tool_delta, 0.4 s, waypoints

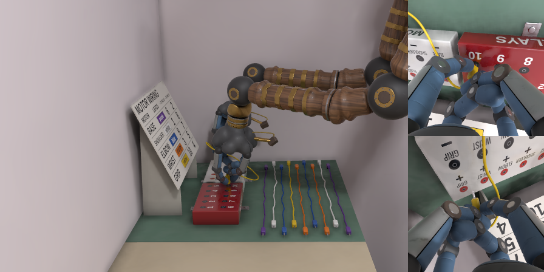R 15 511 1786, -50 83 -24, -75 -56 -35, 0, tips 0 17 151, 10 12 175, 0 -24 111, -14 -4 180. L 43 535 1542, -16 97 20, 60 26 -76, 0, tips 0 -18 148, 16 -2 179, 0 25 110, -14 -1 178. Base. Camera 600, -2 25 97, 100 6 0

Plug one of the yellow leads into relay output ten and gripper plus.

R500500500t500504497i498499499m500498503r504502498 L501502503500500500501t500505510i504501500m500501503r494500500 B500500500
